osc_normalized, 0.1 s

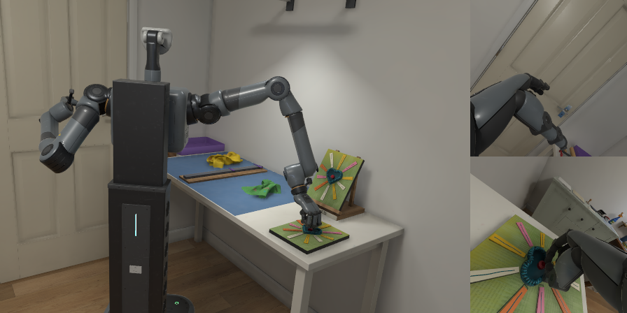R -80 -659 35, 0 -2 -100, -83 -55 1, 0, tips 17 38 108, 24 51 109, 6 44 75, -13 40 67. L 365 422 381, 91 -40 -12, -41 -90 -11, 96, tips 17 13 122, 29 -106 123, 6 -107 125, -18 -107 121. Camera -1472 -352 683, 96 0 -27, 3 -100 8

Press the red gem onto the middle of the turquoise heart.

[0.011, -0.009, 0.000, 0.000, 0.000, 0.000, 1.00, 0.000, -0.019, -0.005, -0.003, -0.013, -0.005, 0.000, 0.000, 0.000, 0.000, 0.000, 0.000, 0.000, 0.000, 0.000, 0.000, 0.000, 0.000, -1.00, 0.000, 0.000, 0.000, 0.000, 0.000, 0.000, 0.000, 0.000, 0.000, 0.000, 0.000, 0.000]
